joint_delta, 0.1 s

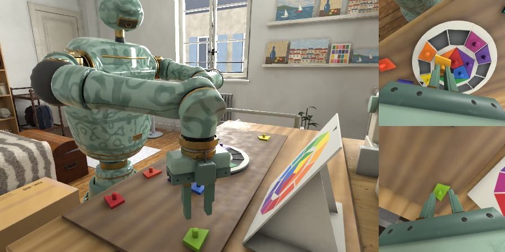R joints 97 43 -93 61 121 -101 -86, 618 -374 869, -1 0 -100, 71 71 -1, 32. L joints 91 8 -86 92 118 -114 78, 457 -29 882, -1 0 -100, 69 73 -1, 11. Torso joints 253. Base. Camera 782 -724 1143, -44 86 -26, 89 46 -1

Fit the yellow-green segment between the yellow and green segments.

R484501513471488507423500 L494425498438485509541489 T501 B500500500
